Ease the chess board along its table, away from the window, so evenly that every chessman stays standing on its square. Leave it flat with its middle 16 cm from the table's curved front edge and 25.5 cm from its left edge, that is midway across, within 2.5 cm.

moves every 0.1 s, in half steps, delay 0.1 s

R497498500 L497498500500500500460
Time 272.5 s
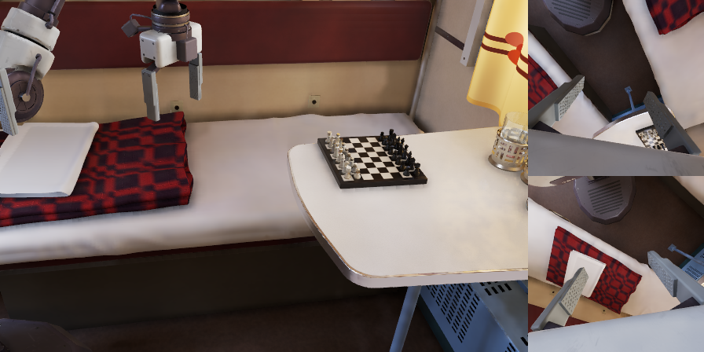C534 R407584391500600500557500582104e349513357 L461603465500600500557500583104e417528509

L518500503497498497460
L549506509497496493460
R497500500 L581512517496492488460
L600514522494490487460
L613514525495488484460
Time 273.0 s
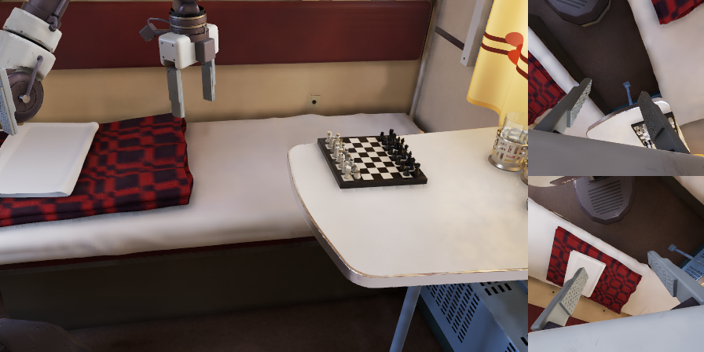C534 R407584391500600500557500582104e349513357 L472605467505600497554500584075e420530509

L617516527493488482460
L617518527493490482460
L617518527493490482468
L615520525493488482500
L615520525493488482500
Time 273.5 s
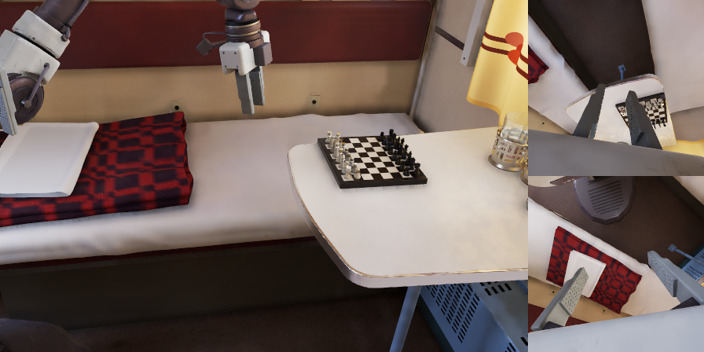C534 R407584391500600500557500582104e349513357 L501609473518598493545498589030e431535507

L615522525493488482500
L615524525493488482500
L615526525493488482500
L615528525493490482500
L613530525492490481500
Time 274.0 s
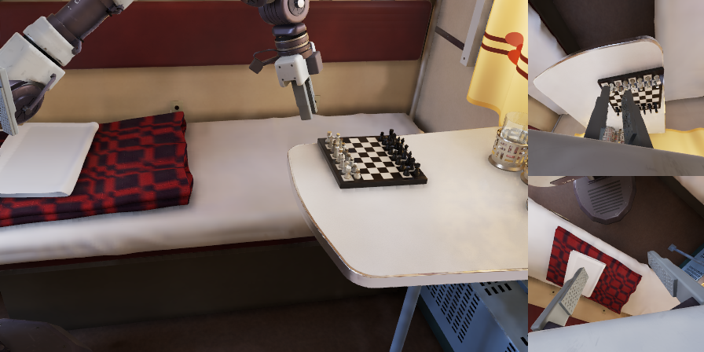C534 R407584391500600500557500582104e349513357 L530616480531595490536499593020e444543501

L613532525494488479500
L606534523493488482500
L597534522495490484500
L581532517496492485500
L563526514496494488500
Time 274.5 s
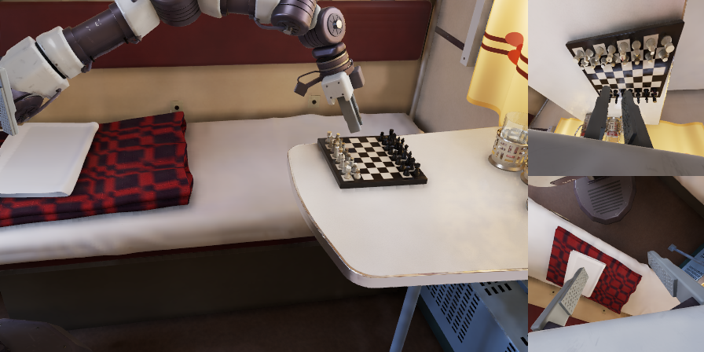C534 R407584391500600500557500582104e348513357 L556625486544589488527499596020e458557493

L538514505495496491500
L515504503
hold
hold
hold
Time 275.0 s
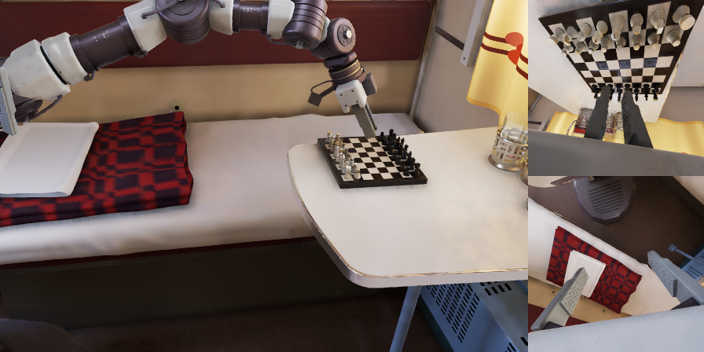C534 R407584391500600500557500582104e348513357 L564628487548587487525500597020e463565490

hold
hold
L496496498
L495496497
hold
L494496499
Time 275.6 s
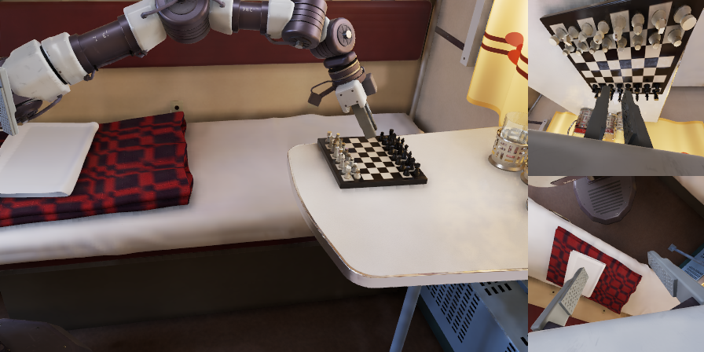C534 R407584391500600500557500582104e348513357 L563628487548587487525500597020e463564490

hold
hold
L505526496
L511554494
L507566497
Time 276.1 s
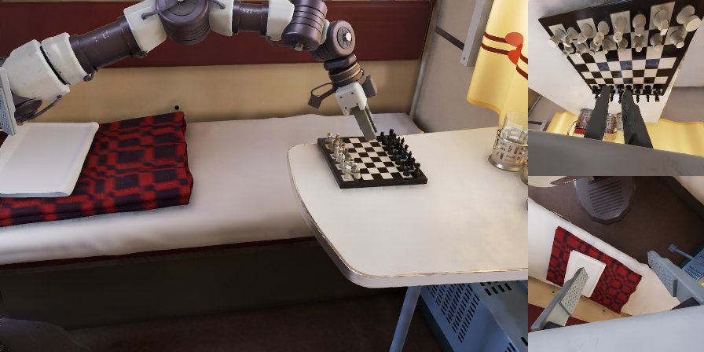C534 R407584391500600500557500582104e348513357 L564631486548587487525500597020e463565490

L502552499
L497534500
L495522497
L497510493
L496504485
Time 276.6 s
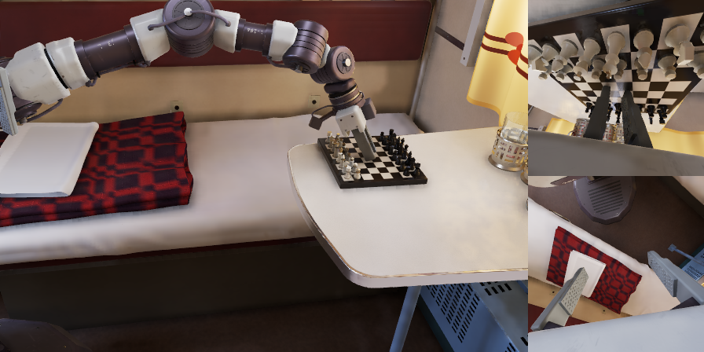C534 R407584391500600500557500582104e348513357 L565642486549586487525500597020e465571491

L495506471
L495506458
L494506445
L495504437
L495504430
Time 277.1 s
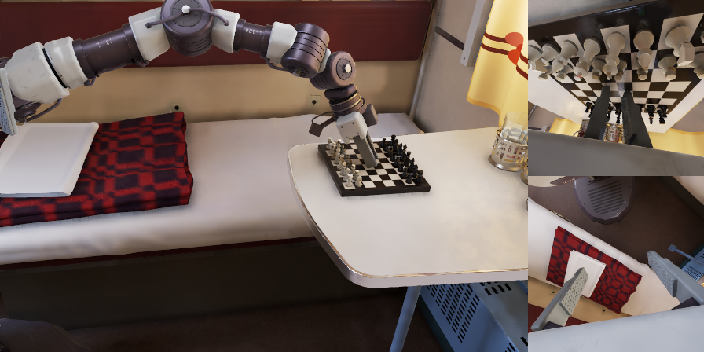C534 R407584391500600500557500582104e349513357 L565642478549586487525500597020e465570489

L492504427
L492506427
L493506431
L494506438
L494506448
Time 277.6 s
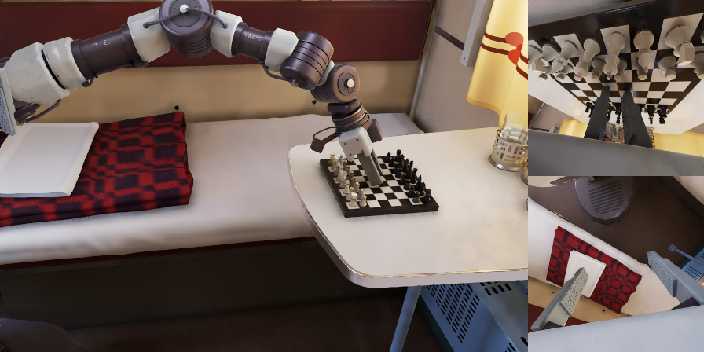C534 R407584391500600500557500582104e349513357 L564642461549586487525500597020e466568482

L494506461
L496506475
L496506485
hold
hold
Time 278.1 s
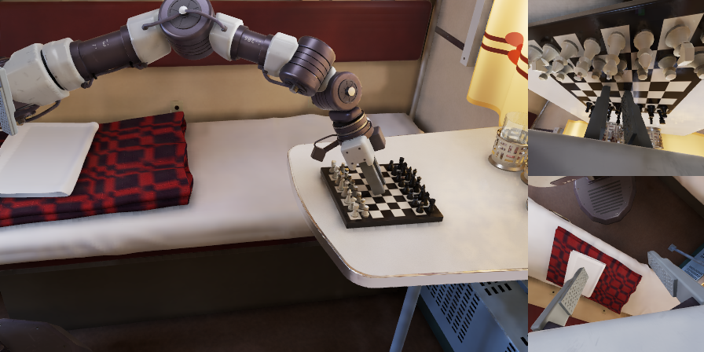C534 R407584391500600500557500582104e349513357 L564642455549586487525500597020e467568478

L496506498
hold
L496492498501500502540
L496468498501500502540
L496434498500500500540
L492402499499500498540
L481388502500500500540
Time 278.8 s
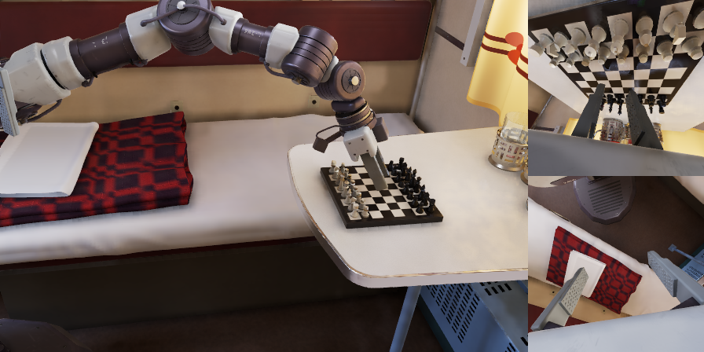C534 R407584391499600500557500582104e348513357 L564634454548587488525500597040e466565476

L469388507500500500540
L455404511500500500540
L443420512500500500540
L443440515501500502533
L453460512
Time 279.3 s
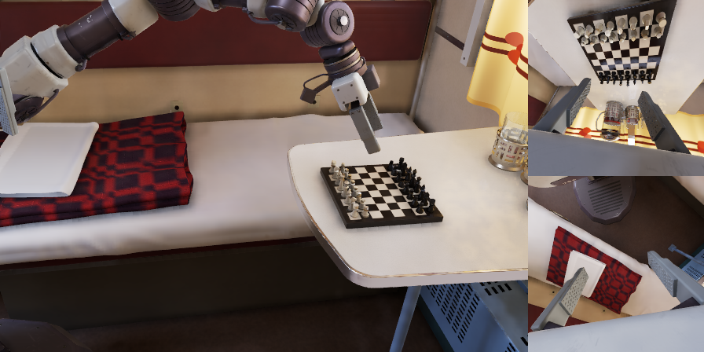C534 R407584391500600500557500582104e348513357 L555610456549586487525500597085e458551480

L468480508
L484492503500500500500
hold
hold
hold
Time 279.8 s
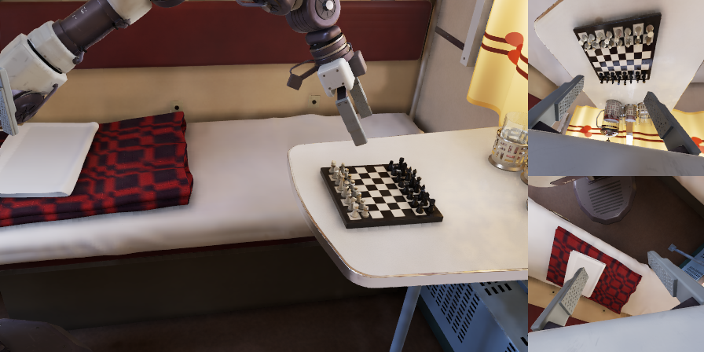C534 R407584391500600500557500582104e349513357 L550607458549587488525500597104e454546485

hold
hold
hold
hold
hold
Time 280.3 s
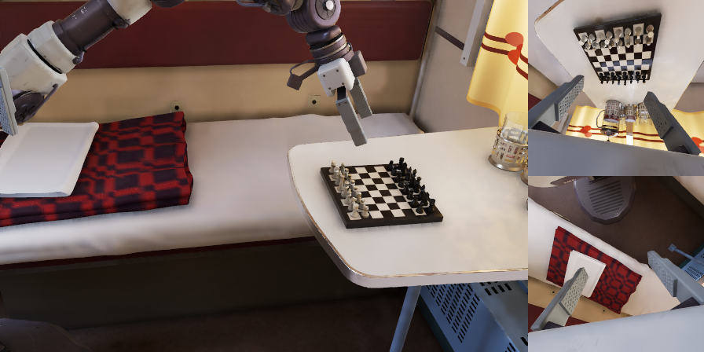C534 R407584391500600500557500582104e348513357 L550607458548587488525500597104e454546485

hold
hold
hold
hold
hold
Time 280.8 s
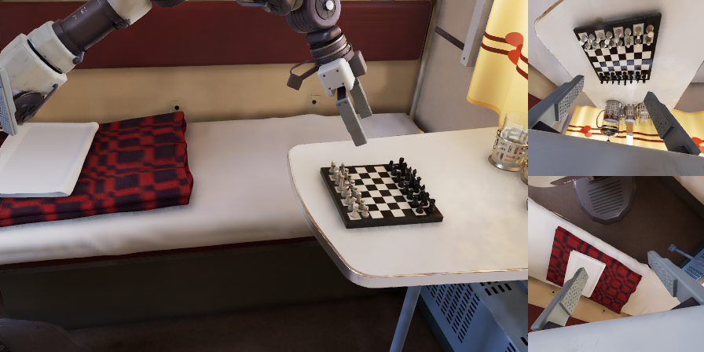C534 R407584391500600500557500582104e348513357 L550607458548587488525500597104e454546485

done
